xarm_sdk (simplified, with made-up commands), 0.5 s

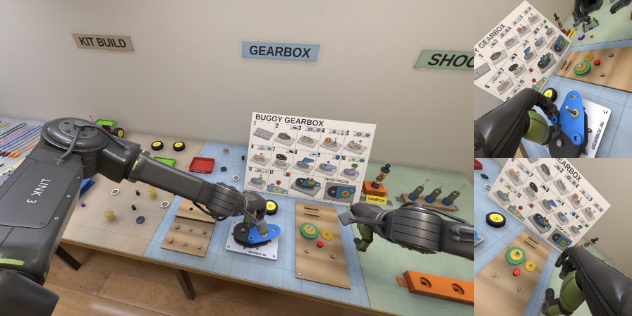R 459 -232 111, -1 -1 -100, 100 0 -1, 28, tips 16 17 107, 16 77 107, 6 43 74, -10 40 66, -21 39 59. L 466 40 64, -1 -1 -100, -86 51 0, 10, tips 15 -34 124, 24 -58 125, 6 -60 124, -10 -40 64, -21 -39 58. Base. Camera 107 17 631, 74 16 -65, 21 -98 0
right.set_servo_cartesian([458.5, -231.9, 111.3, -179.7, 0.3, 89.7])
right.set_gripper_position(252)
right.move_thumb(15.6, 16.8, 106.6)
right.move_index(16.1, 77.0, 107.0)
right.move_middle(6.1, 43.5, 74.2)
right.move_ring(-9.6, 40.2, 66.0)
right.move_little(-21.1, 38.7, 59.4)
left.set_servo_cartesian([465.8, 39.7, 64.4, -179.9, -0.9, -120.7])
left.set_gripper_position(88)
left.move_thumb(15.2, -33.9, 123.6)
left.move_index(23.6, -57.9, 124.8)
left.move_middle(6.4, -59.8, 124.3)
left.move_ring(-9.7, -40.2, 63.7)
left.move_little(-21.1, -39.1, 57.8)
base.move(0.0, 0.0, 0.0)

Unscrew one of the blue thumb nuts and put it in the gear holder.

right.set_servo_cartesian([458.2, -232.7, 111.8, -179.7, 0.3, 89.7])
right.set_gripper_position(249)
right.move_thumb(15.3, 16.9, 106.4)
right.move_index(16.4, 76.7, 106.6)
right.move_middle(6.1, 43.5, 74.3)
right.move_little(-20.9, 38.6, 59.3)
left.set_servo_cartesian([466.4, 37.9, 63.0, -180.5, -0.8, -63.3])
left.set_gripper_position(0)
left.move_thumb(17.2, -47.8, 119.1)
left.move_index(22.6, -52.0, 122.8)
left.move_middle(5.9, -54.2, 122.2)
left.move_ring(-9.6, -40.6, 58.0)
left.move_little(-20.7, -39.5, 53.2)
